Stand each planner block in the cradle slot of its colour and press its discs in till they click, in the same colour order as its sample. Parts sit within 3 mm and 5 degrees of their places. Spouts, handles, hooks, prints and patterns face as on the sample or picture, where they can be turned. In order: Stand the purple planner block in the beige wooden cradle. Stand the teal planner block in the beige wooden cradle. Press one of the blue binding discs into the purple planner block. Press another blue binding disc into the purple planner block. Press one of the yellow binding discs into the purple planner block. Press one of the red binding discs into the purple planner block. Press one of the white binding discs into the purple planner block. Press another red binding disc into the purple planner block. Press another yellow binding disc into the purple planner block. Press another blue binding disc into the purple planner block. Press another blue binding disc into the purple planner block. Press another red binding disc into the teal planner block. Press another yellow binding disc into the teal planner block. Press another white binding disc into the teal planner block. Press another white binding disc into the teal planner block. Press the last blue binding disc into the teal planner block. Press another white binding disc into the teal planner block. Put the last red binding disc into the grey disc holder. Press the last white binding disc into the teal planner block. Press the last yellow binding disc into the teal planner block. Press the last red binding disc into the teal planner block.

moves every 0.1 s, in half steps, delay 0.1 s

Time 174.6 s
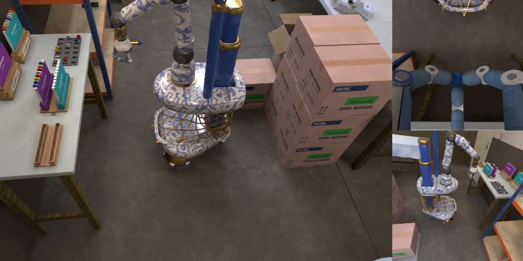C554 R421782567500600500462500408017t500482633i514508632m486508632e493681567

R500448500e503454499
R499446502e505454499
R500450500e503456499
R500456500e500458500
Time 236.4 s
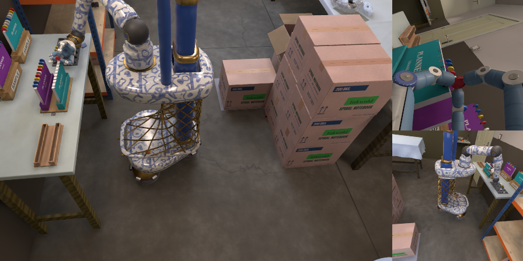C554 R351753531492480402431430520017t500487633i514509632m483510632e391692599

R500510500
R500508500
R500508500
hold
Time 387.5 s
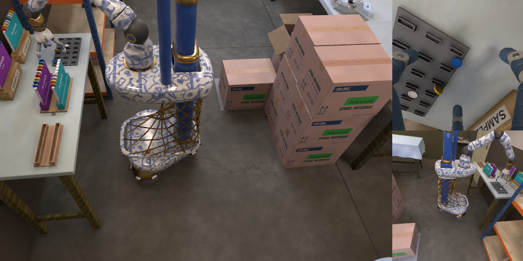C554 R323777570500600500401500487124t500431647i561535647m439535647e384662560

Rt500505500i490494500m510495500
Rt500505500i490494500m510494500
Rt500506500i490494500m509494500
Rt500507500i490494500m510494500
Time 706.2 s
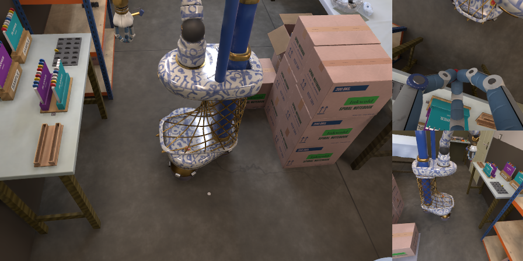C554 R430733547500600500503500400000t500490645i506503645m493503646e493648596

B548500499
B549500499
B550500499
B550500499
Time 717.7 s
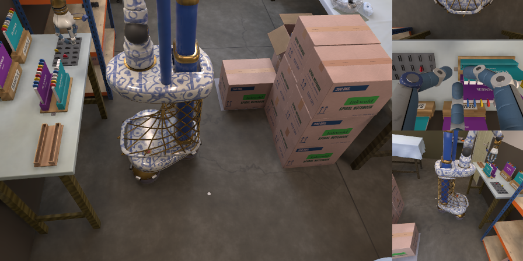C554 R369733542500600500461500408020t500482646i515509646m484509647e438635565

hold
hold
R500498500
B494498500
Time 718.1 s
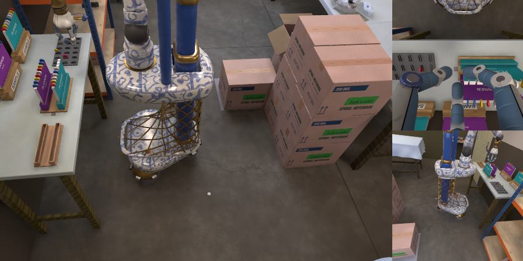C554 R369733542500600500461500408020t500482646i515509646m484509647e439633558

B484494500
B472490500
B461486500
B452483500
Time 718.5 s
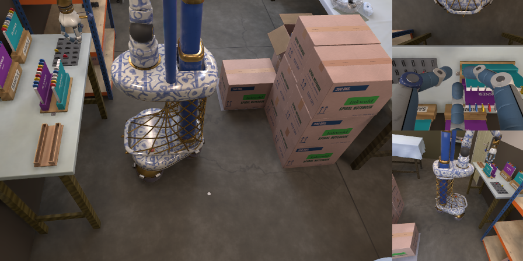C554 R376733545500600500461500408020t500482646i515509646m484509647e445633561

B446481500
R502500501 B443480500
B444481500
B448482500
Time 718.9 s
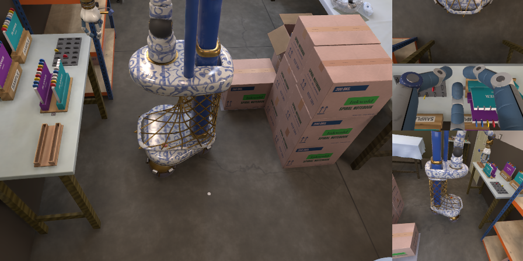C554 R398733556500600500461500408020t500482646i515509646m484509647e465633571

B455484500
B464487500
B474491500
B487495500
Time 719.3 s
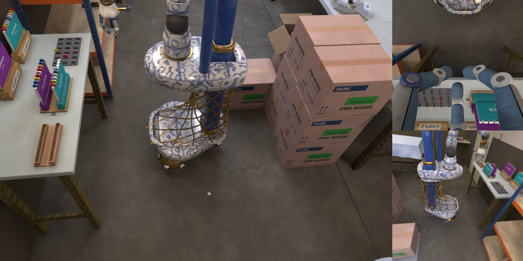C554 R415733564500600500461500408020t500482646i515509646m484509647e484633580

B497499502
B501500507
B500500513
B500500520
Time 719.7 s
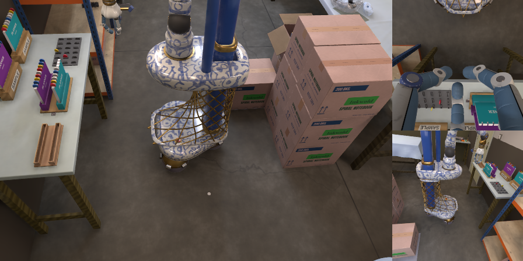C554 R416733563500600500462500408020t500482646i515509646m484509647e487633581

B500500526
B500500533
B500500539
B500500545
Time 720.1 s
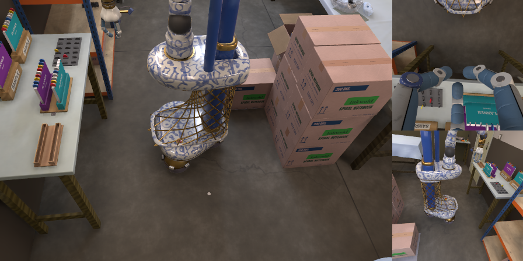C554 R417733556500600500470500405020t500482646i515509646m484509647e486633579

B500500550
B500500555
B500500561
B500500565
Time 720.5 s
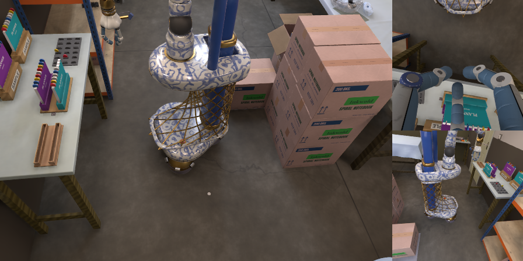C554 R419733542500600500484500401020t500482646i515509646m484509647e484633576

B500500569
B500500573
B500500578
B500500580
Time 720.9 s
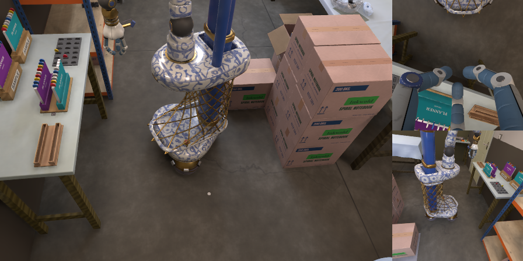C554 R426733524500600500505500400020t500482646i515509646m484509647e482633570

B500500583
B500500585
B500500587
B500500588
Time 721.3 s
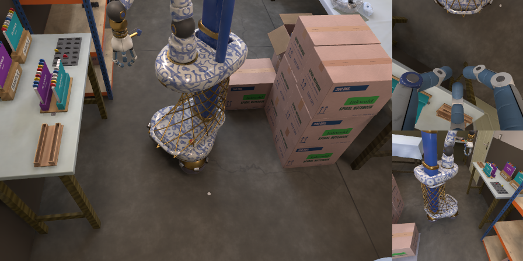C554 R438733505500600500529500404020t500482646i515509646m484509647e482633564

B500500589
B500500589
B500500589
B500500589
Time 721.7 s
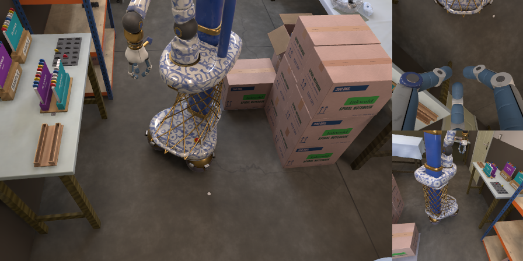C554 R456733489500600500552500415020t500482646i515509646m484509647e483633557

B500500587
B500500585
B500500583
B500500580
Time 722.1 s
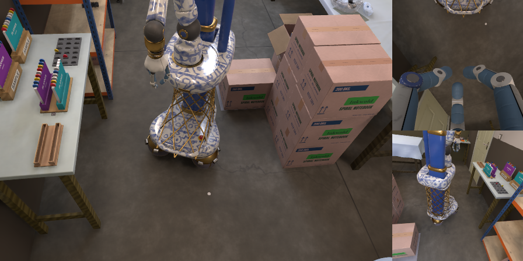C554 R477733478500600500572500430020t500482646i515509646m484509647e486633551

B500500578
B500500575
B500500571
B500500566
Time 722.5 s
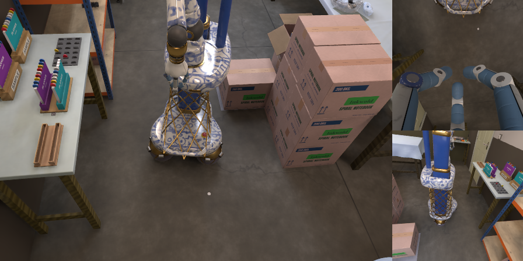C554 R497733473500600500585500448020t500482646i515509646m484509647e490633546

B500500561
B500500557
B500500552
B500500546
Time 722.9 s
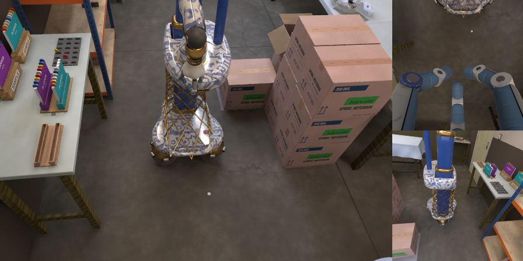C554 R513733472500600500593500464020t500482646i515509646m484509647e494633543

B500500539
B500500534
B500500528
B500500522
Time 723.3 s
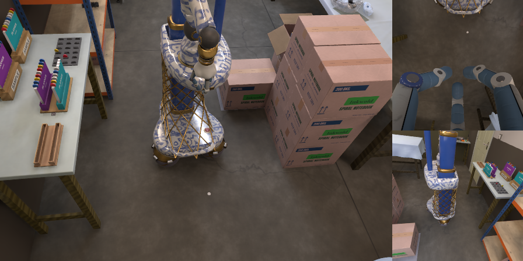C554 R524733473500600500597500474020t500482646i515509646m484509647e497633541

B500500515
B500500508
hold
hold
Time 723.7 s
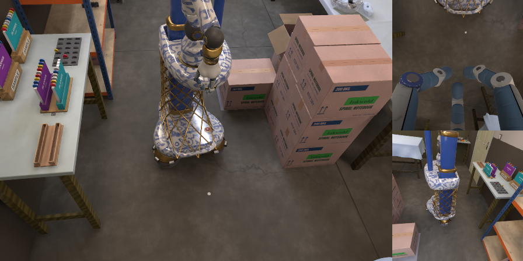C554 R527733474500600500598500478020t500482646i515509646m484509647e498633540

hold
Rt500492503i507504503m493504503
Rt500472506i524514506m476514506
Rt500455505i542524504m458524504
Rt500448497i547527497m453527497
Ri535520494m466520494
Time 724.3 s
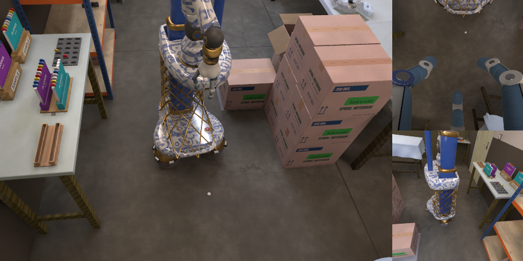C554 R527733474500600500598500478088t500447653i545526653m455526653e498633540

Rt500478494
hold
Rt500496499
hold
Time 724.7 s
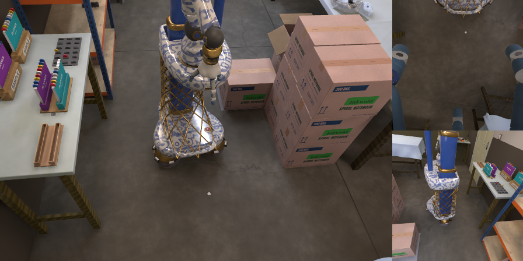C554 R527733474500600500598500478142t500417646i571541647m430541647e498633540

Rt500501500
R503502499
R505506499501500498500
R511510497500500496500e497502489
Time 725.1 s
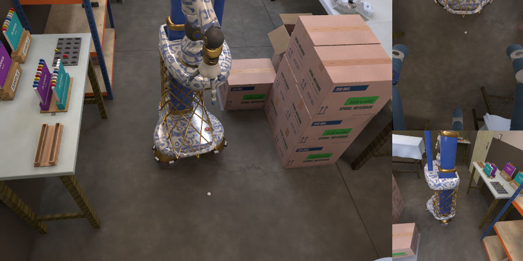C554 R527733474500600500598500478142t500418646i571541647m430541647e498633540

R515514495500500496500e493504484
R519518495501500494500e496504479
R522522494501500494500e501504475
R524524495501500494500e504504472
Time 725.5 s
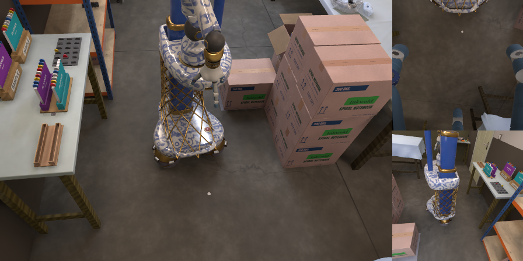C554 R531737473504600501597497478142t500418646i571541647m430541647e498633537

R527528497503500495500e506506469
R530534496503500495500e511506465
R530538496503500495500e518506464
R530538496e523506465
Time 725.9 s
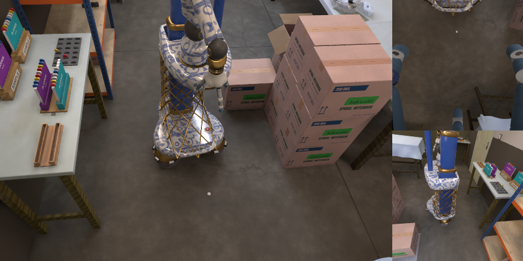C554 R537743472507600503597493478142t500418646i571541647m430541647e499635530

R529540498501500498500e526508467
R526540499502502501500e532508468
R525540501e537508471
R522538501501500503500e540506475
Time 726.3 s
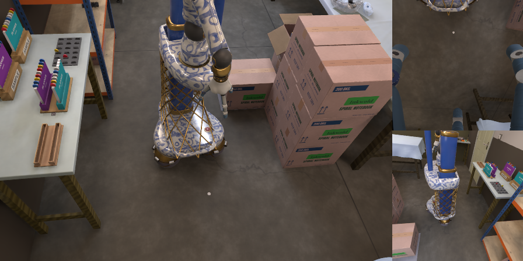C554 R542752472508600505597493477142t500418646i571541647m430541647e504636523

R519536499500500504500e542506478
R515532497497500505500e542506483
R513530498497500505500e542504487
R510524499496500507500e539504492
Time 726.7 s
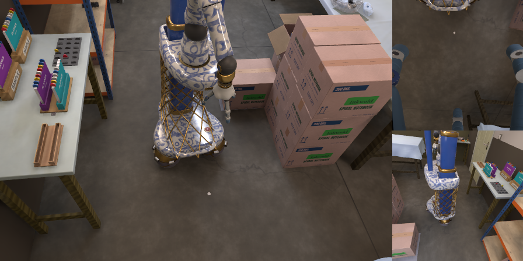C554 R546759472505600504597496477142t500418646i571541647m430541647e513638518

R508520498494500506500e535504495
R508516498495500504500e531502499
R505512499496500502500e526502499
R504508498496500502500e519502499
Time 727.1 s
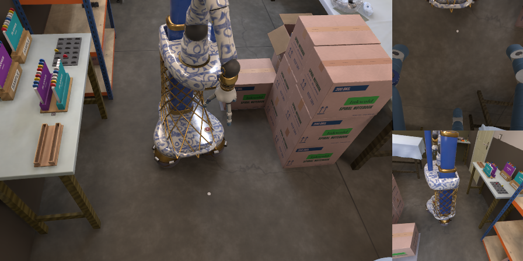C554 R548764471502600501597499477142t500418646i571541647m430541647e520639516

R501504498498500503500e512502500
R500502500e506502501
hold
hold
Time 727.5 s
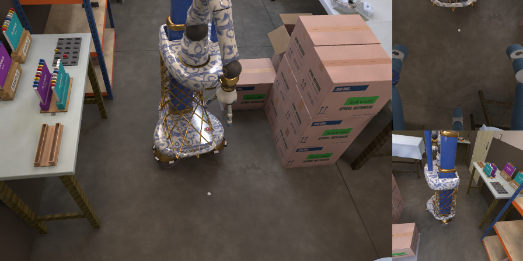C554 R548765471500600500597500477142t500418646i571541647m430541647e523639516

hold
R500502500
R500506500
R500514500e500514500
R500522500e498524503
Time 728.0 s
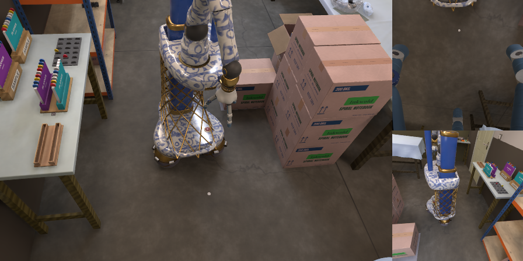C554 R548766471500600500597500477142t500418646i571541647m430541647e523639516

R500530500e500534504
R500536500e499538502
R500544500e501544498
R498550499e501546494
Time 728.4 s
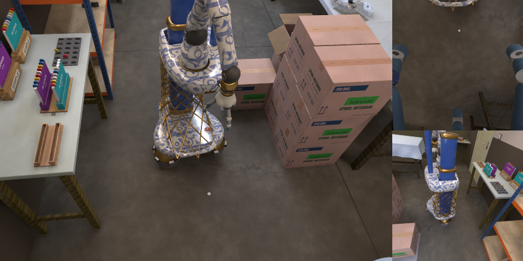C554 R548773471500600500597500477142t500418646i571541647m430541647e523646516

R500552500e501546494
R500548500e501544498
R500546500e501544498
R500542500e499542502
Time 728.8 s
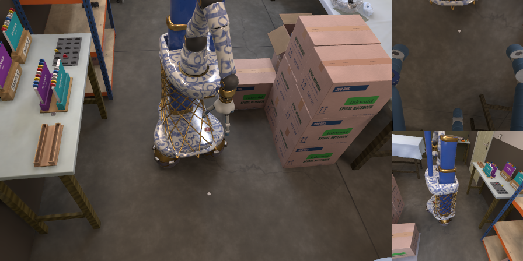C554 R548783471500600500597500477142t500418646i571541647m430541647e524655515

R500544500e500544500
R500542500e499542502
R500542500e500542500
R500540500e499540502
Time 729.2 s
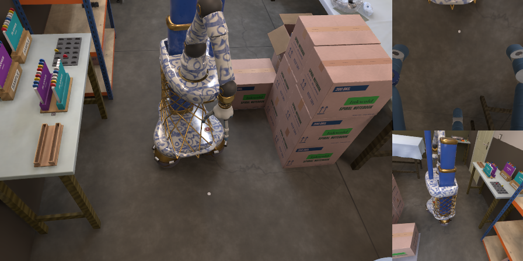C554 R548792471500600500597500477142t500418646i571541647m430541647e524665515

R500544500e500542500
R500542500e499542502
R500540500e499542502
R500542500e500542500
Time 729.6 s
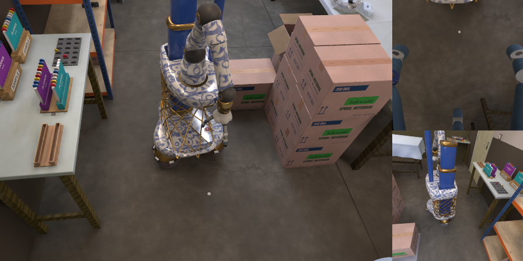C554 R548801471500600500597500477142t500418646i571541647m430541647e524673515

R500544500e500542500
R500542500e499542502
R500538500e498542503
R500542500e499542502
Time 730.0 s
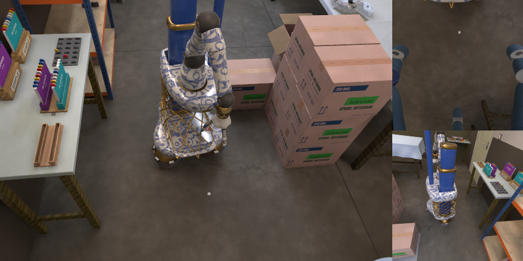C554 R548810471500600500597500477142t500418646i571541647m430541647e524682515

R500546500e501544498
R500544500e500544500
R500542500e499542502
R500544500e500544500
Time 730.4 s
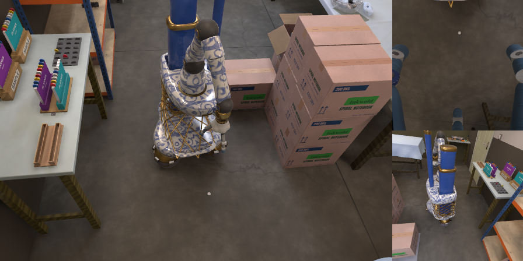C554 R548819471500600500597500477142t500418646i571541647m430541647e524692515

R500544500e500544500
R500542500e501542503
R500542500e499542502
R500544500e500544500
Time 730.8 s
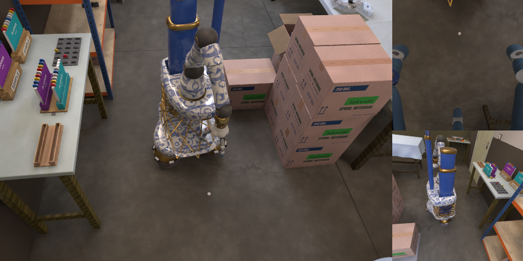C554 R548829471500600500597500477142t500418646i571541647m430541647e524701515

R498544499e499544502
R500544500e500544500
R500542500e499542502
R500542500e499542502
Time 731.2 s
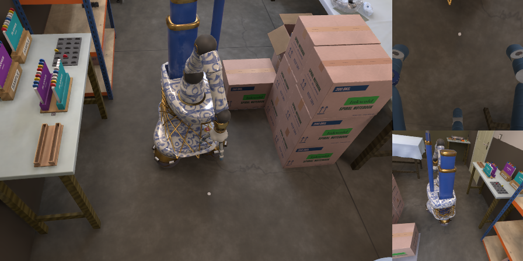C554 R548838471500600500597500477142t500418646i571541647m430541647e524710515

R500540500e500542504
R500532500e497540510
R500524500e498530508
R500516500e498520503
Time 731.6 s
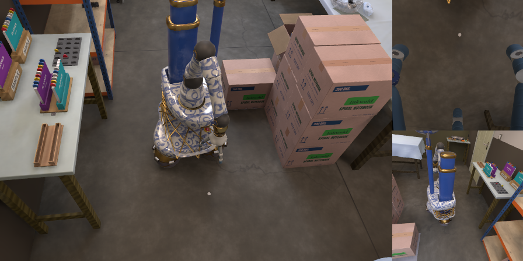C554 R548845471500600500597500477142t500418646i571541647m430541647e523719516

R500510500
hold
hold
hold
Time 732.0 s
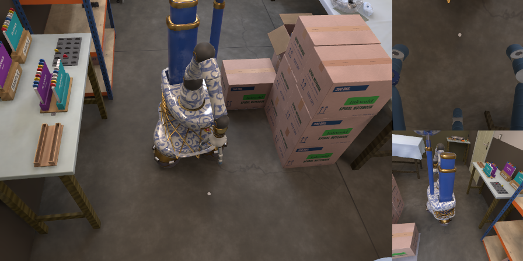C554 R548847471500600500597500477142t500418646i571541647m430541647e523721516

R500518500t500504500i497498500m502499500
R502538501t500509500i492496500m507496500
R504566500t500512500i490494500m510494500
R505586499t500511500i490495500m509495500
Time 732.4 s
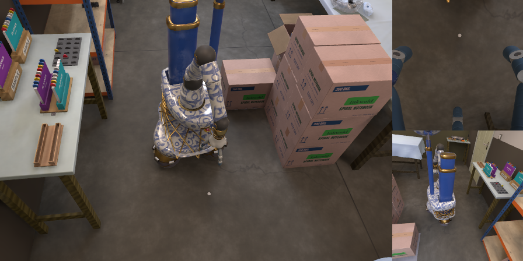C554 R548852471500600500597500477135t500425647i565538647m434538647e524723513

R505602499t500508500i491495500m509495500
R504608500t500506500i491495500m509495500
R506610501498500499500t500504500i491494500m509495500
R507608500t500505500i491494500m509495500
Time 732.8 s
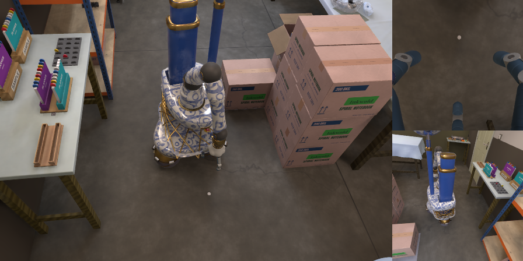C554 R549874471500600501597500477110t500436647i554531647m446531647e531734498

R505608499t500507500i491494500m509495500
R504608500t500508500i490495500m509495500
R504608500t500508500i490495499m509495500
R505608499t500508500i490494494m510494496
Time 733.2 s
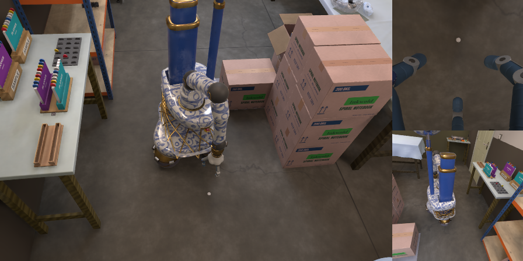C554 R551897471500600501597500477088t500444647i543525647m456525647e541752486

R505608499t500508500i490494490m510494492
R507608500t500508500i489494487m510494488
R506610501t500510495i490494491m510494489
R504608500t500512491i490494495m509494493
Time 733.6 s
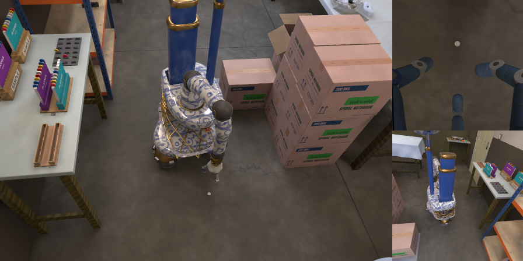C554 R552920471500600501597500477060t500454647i529517635m470518637e548773478

R504608500t500512488i497498499m508495497
R507606500t500512490i496498499m503498499
R507602500t500509495i498499500m503498500
R505594499t500507498m502499500
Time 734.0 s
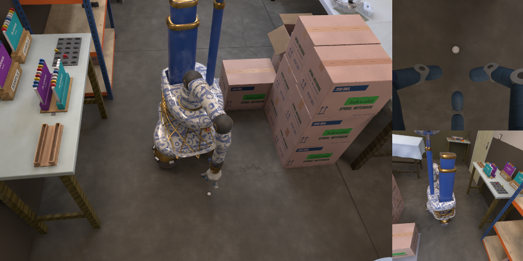C554 R553943471500600501597500477039t500470634i523513633m477513633e551796475

R503578499t500505499
R502562501t500495502i496498498m504498498
R502552501t500503498i487493492m513493492
R501550498t500502499i500500501m500501500
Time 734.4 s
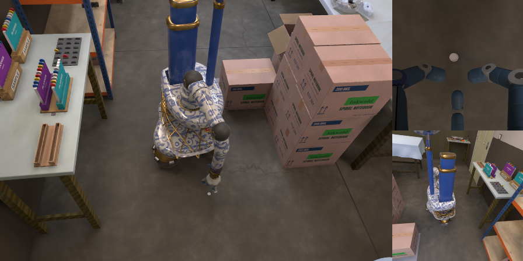C554 R554958471500600500597500477032t500472634i519511632m481511632e551813477

R501546498t500504499i504502502m496502502
R500538500m493504504
R500522500
R500508500
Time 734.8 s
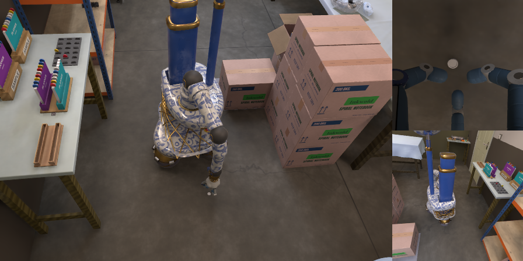C554 R554967471500600500597500477031t500476633i520512632m480512632e550823479

hold
hold
R497514498
R491530495
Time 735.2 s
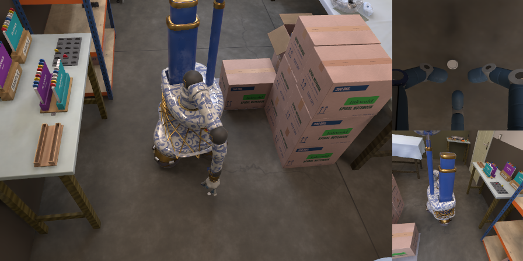C554 R554968470500600500597500477032t500476633i521512632m479512633e549824479

R491540492
R492540493
R493536496
R495528497
